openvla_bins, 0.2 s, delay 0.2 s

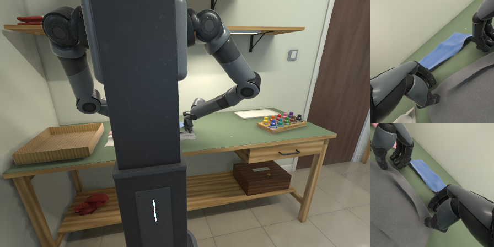R 23 43 1207, 1 93 37, -40 -34 85, 25, tips 17 26 124, 25 67 124, 6 67 124, -14 68 121. L -158 54 1191, 3 93 37, 15 36 -92, 25, tips 17 -26 124, 25 -68 124, 6 -67 125, -14 -67 121. Base. Camera 489, -2 -93 -36

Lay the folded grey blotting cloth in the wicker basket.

129 128 126 128 128 128 30 128 130 128 128 125 128 128 125 128 129 124 128 128 129 125 128 128 128 28 128 125 128 128 131 128 128 132 128 128 131 128 128 128 128
